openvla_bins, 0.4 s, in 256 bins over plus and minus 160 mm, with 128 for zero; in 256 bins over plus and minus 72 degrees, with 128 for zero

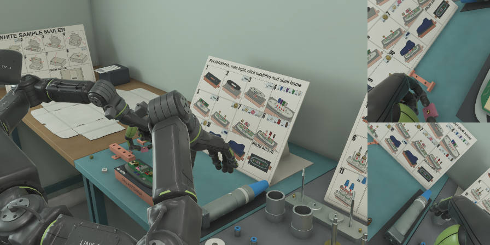R 45 119 950, 6 91 40, 68 -33 65, 96, tips 15 -12 123, 21 106 124, 4 106 125, -13 107 122, -28 104 102. L -121 86 1333, 6 92 40, -98 13 -13, 9, tips 18 -30 107, 18 -62 108, 6 -45 63, -10 -42 56, -22 -41 51. Base. Camera 641, -6 -92 -40

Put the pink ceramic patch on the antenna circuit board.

128 128 128 128 128 128 255 128 128 128 128 128 128 128 128 128 128 128 128 128 128 128 126 131 61 125 101 117 0 128 128 128 128 128 128 128 128 128 128 128 128 128 128 128 128 128 128
